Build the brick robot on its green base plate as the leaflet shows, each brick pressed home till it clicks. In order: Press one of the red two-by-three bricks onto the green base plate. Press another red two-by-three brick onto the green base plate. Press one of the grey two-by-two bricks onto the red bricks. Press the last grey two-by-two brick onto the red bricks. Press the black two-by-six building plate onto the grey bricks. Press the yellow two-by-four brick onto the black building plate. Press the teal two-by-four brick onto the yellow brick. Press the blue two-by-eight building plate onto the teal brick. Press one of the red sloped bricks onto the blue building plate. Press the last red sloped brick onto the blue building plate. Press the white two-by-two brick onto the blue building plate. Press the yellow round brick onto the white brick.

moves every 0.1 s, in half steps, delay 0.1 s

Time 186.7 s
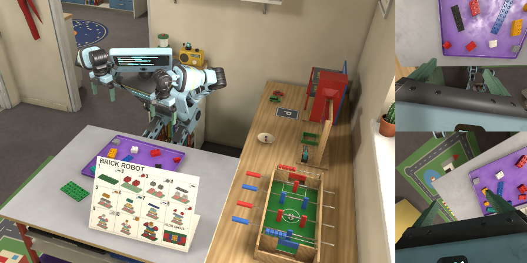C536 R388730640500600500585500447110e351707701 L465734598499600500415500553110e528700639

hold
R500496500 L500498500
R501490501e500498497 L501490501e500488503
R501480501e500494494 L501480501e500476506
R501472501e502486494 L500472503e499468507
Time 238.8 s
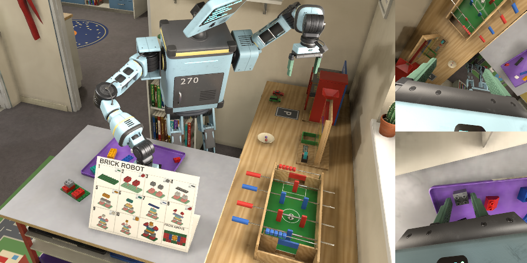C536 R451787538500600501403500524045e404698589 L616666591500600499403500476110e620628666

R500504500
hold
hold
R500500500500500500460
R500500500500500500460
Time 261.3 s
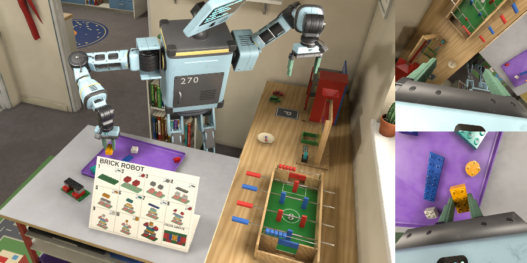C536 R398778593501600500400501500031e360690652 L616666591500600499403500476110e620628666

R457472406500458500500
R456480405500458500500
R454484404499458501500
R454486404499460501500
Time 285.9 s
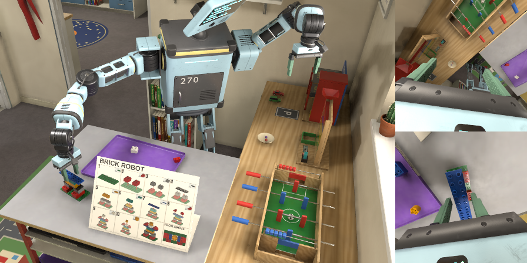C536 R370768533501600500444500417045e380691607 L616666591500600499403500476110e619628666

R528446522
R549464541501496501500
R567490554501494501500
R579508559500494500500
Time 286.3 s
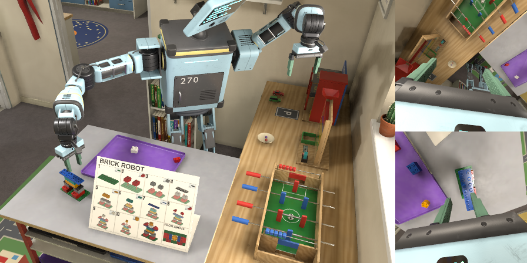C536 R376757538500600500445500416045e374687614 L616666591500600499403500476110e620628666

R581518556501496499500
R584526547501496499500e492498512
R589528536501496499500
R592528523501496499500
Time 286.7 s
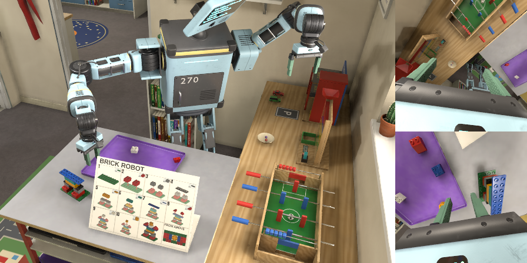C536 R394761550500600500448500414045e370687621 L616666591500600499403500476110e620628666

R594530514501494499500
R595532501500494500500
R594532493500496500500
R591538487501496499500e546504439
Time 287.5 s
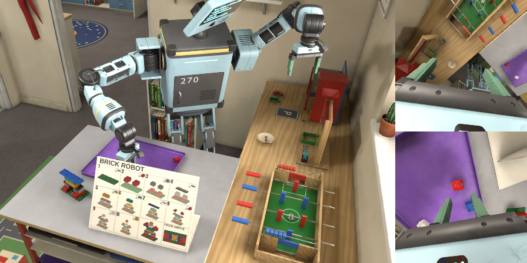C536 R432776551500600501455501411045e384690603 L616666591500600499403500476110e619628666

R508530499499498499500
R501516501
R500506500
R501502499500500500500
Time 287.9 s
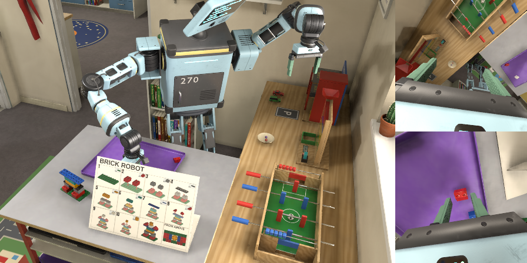C536 R436783551501600501456501410045e387693600 L616666591500600499403500476110e619628666

R500500500
hold
hold
hold
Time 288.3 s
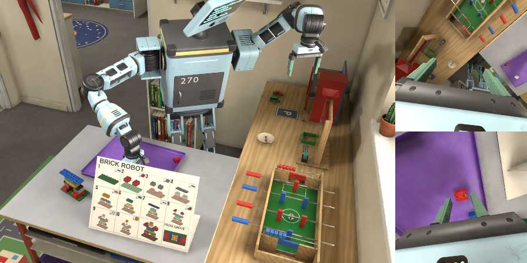C536 R436783551501600501456501410045e387693600 L616666591500600499403500476110e619628666

R500508500
R499516501
R499524501
R499526501500502500500
R500522500
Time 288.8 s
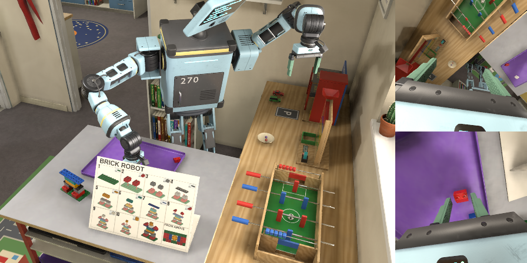C536 R436786551500600501456501410045e388694599 L616666591500600499403500476110e619628666

R501512499
R500504500
hold
hold
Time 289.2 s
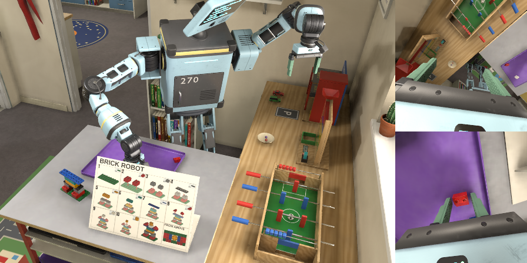C536 R436789551501600501455501411045e389696599 L616666591500600499403500476110e619628666

hold
R500500500500500500460
R500500500500500500460
R500500500500500500460
R500500500500500500469
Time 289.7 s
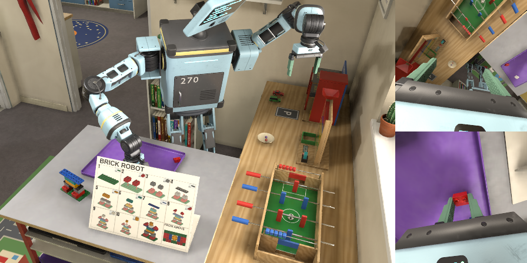C536 R436789551501600501455501411031e389696599 L616666591500600499403500476110e619628666

hold
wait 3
R500480500
R497458500
R483440504500502500500
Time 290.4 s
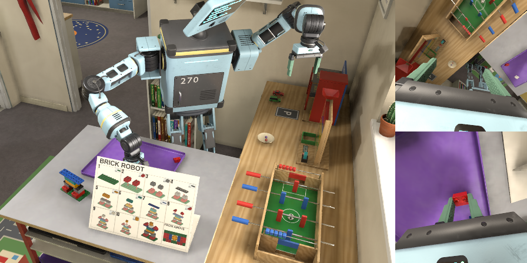C536 R435786551501600500455501411031e388695599 L616666591500600499403500476110e620628666

R465432509
R441436515500504500500
R419446519500504500500
R405458523500504500500
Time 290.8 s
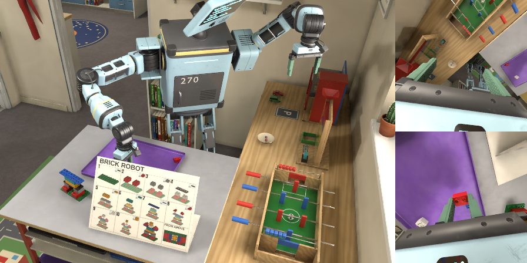C536 R426773553501600500453500412031e380690607 L616666591500600499403500476110e620628666

R401464522500506500500
R399470515501506501500
R397472505501504501500
R398474492500504500500
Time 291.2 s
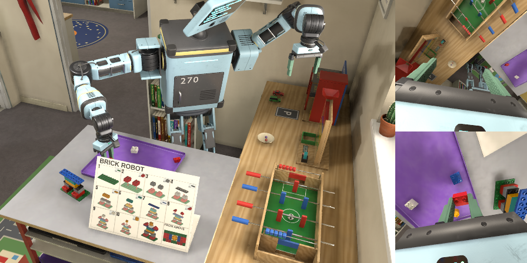C536 R404765557501600500450500413031e370688621 L616666591500600499403500476110e620628666

R398474482500506500500
R402474469500506500500
R404478461500504500500
R406484452500504500500e515490468
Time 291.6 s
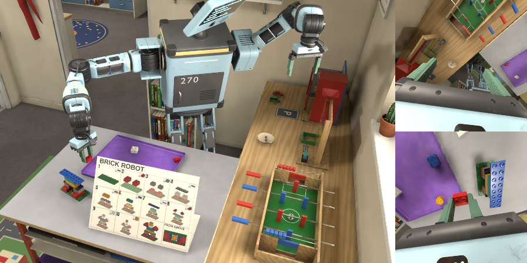C536 R382759551501600500447501415031e367688626 L616666591500600499403500476110e620628666

R411492450499504501500
R423506454499504501500
R441524467499504501500
R466530481
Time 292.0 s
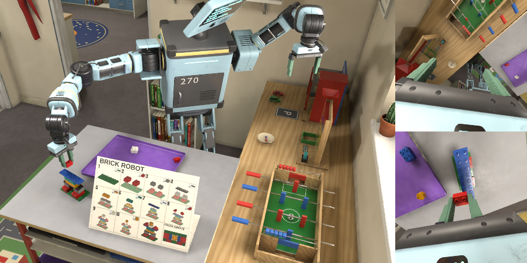C536 R364759541502600500444501417031e372687618 L616666591500600499403500476110e620628666

R488528492
R499518499
R500508500
hold
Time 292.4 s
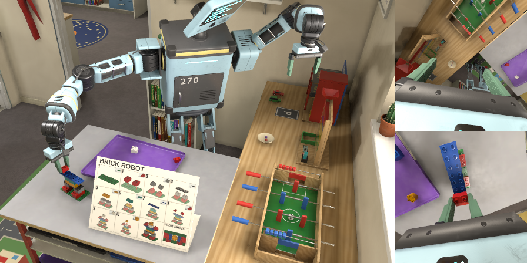C536 R361764539501600499444500417031e375689613 L616666591500600499403500476110e620628666

hold
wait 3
R500504500
R500508500
R500510500
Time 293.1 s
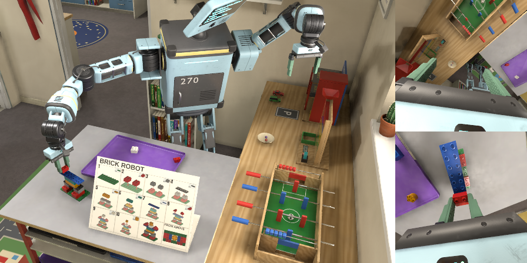C536 R361764540501600499444500417031e375689613 L616666591500600499403500476110e620628666

R500508500
hold
R501502501
R501502499
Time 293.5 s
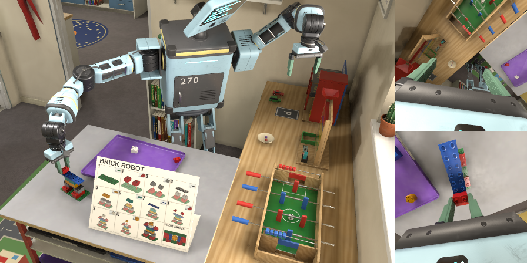C536 R361765540501600499444500417031e375689613 L616666591500600499403500476110e620628666

R500502497
R499504499
R497504503
R499502504
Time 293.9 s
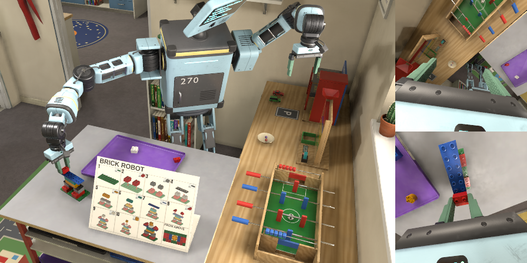C536 R361765539501600499444500417031e375689613 L616666591500600499403500476110e620628666

hold
R500512500
R499520499
R499528499
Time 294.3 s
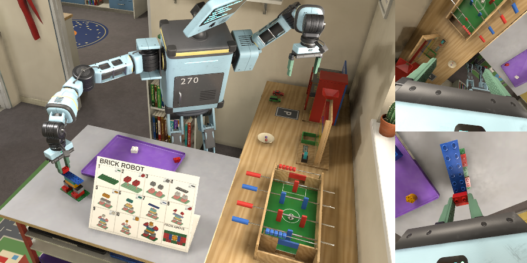C536 R361765540501600499443500418031e375689613 L616666591500600499403500476110e619628666

R499534499500500500500
R499536499
R499534499
R499524499
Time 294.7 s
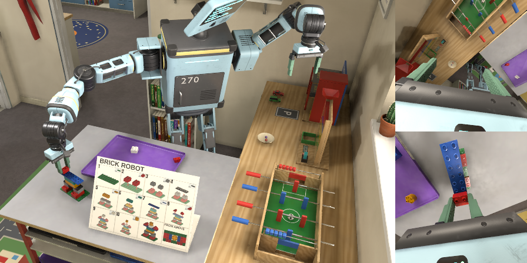C536 R361765540500600499443499418031e376690612 L616666592500600499403499476110e620628666

R499512499
R499510499
hold
hold
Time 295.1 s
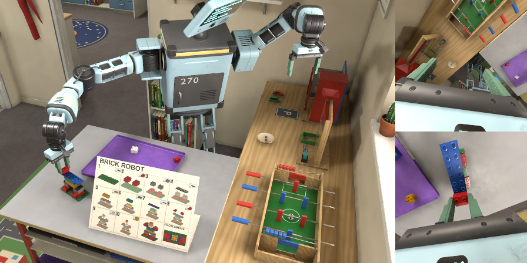C536 R361765540501600499443500418031e375690613 L616667591500600499403500476110e620629666

hold
R499502499
R499496499
R499494499
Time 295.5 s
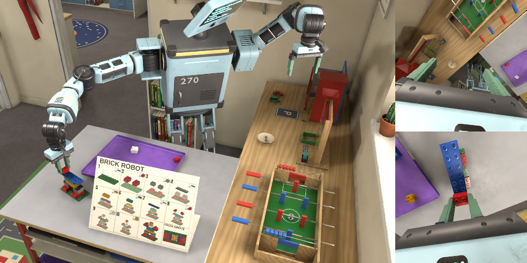C536 R361765540501600499443500418031e375690613 L616666591500600499403500476110e620629666

R500494500
R501496501
hold
hold
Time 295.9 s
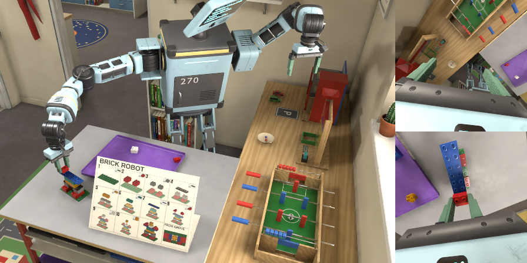C536 R361764540501600499443500418031e375689613 L616666591500600499403500476110e619628666

hold
hold
R500504500500502500500
R499506501501504499500
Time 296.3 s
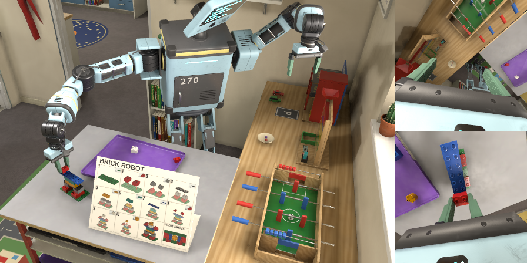C536 R361764540501600499443500418031e375689613 L616666591500600499403500476110e620628666

R499508501501504499500
R500510500
R499506501
R496500502
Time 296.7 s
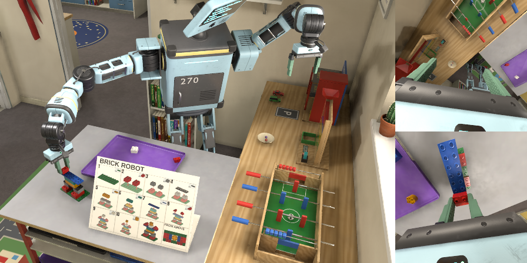C536 R360766540501600500441501419031e375690613 L616666591500600499403500476110e620628666

R499500499
R503500497
R501500499
R499502501
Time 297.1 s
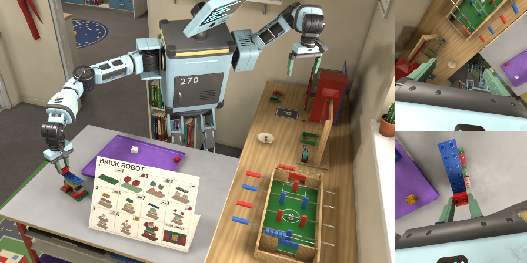C536 R360766540501600500441501419031e375690613 L616666591500600499403500476110e620628666

R497500503
hold
R501500501
R506502500
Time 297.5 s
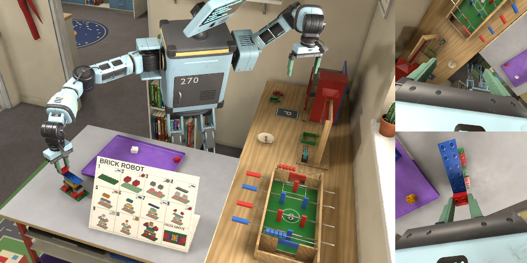C536 R360766540501600500441501419031e375690613 L616666591500600499403500476110e620628666

R504510498
R500518497
R499524499
R499526499
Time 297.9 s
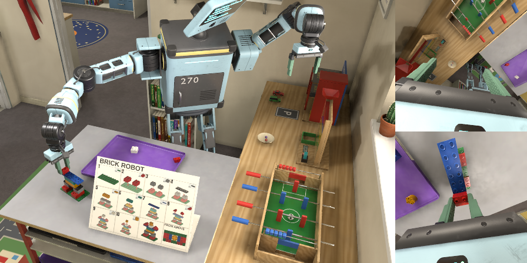C536 R360766540501600499441500419031e376690612 L616666591500600499403500476110e619628666

R499528499500500500500
R499526499
R499516499
R499504499
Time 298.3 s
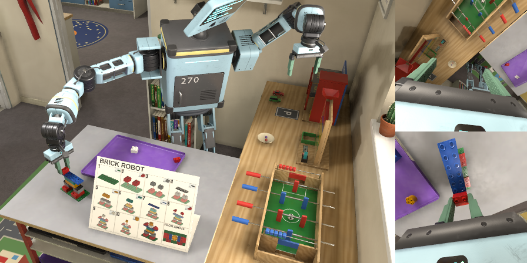C536 R360767540502600499441500419031e376691612 L616667591500600499403499476110e620628666

R499502499
hold
R500502500
hold
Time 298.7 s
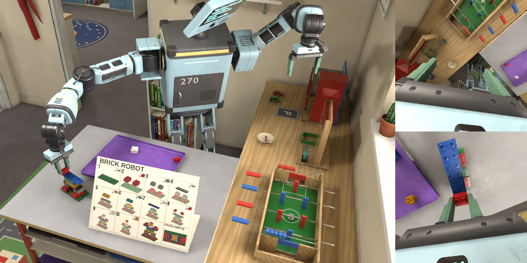C536 R360766540502600499441500419031e375690613 L616666591500600499403500476110e620629666

hold
hold
R500502500500500500514
hold
hold
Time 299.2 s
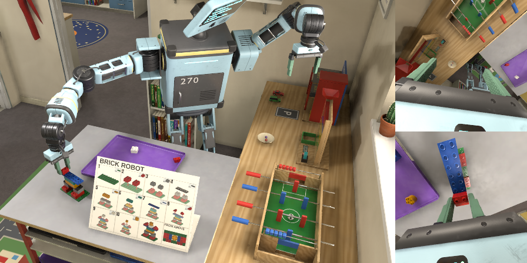C536 R360767540502600499441500419042e375690613 L616666591500600499403500476110e620628666

R500500500
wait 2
R500480500500500500460
R504458501500500500460
R523446510500504500460
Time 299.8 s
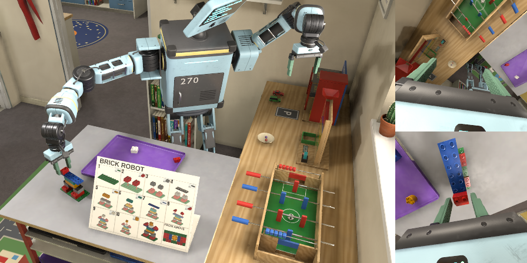C536 R360765540502600499441500419040e375690613 L616666591500600499403500476110e620628666

R546448517501510501500
R572466527501512501500
R593488534500512500500
R602504539500514500500
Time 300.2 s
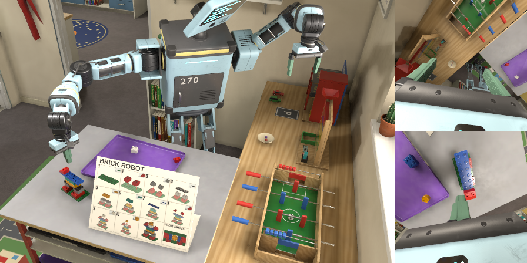C536 R370755543501600499437500422000e371687620 L616666591500600499403500476110e620628666

R603512538501514499500e491494516
R603518538501514499500
R603518538500512500500
R603522540500512500500
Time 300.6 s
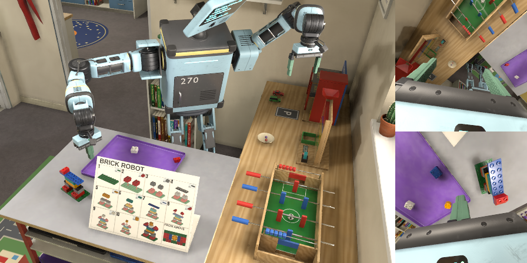C536 R392756552501600499429500429000e368686625 L616666591500600499403500476110e619628666

R603518538501514499500
R603518538501514499500
R600518538501514499500
R602518539501514499500
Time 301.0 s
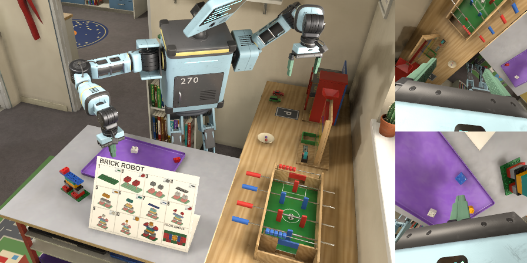C536 R414761561500600499423500437000e370687622 L616666591500600499403500476110e619628666

R600518538500512500500e531496453
R600518538500512500500e536494447
R603518538500514500500
R603520540501514499500
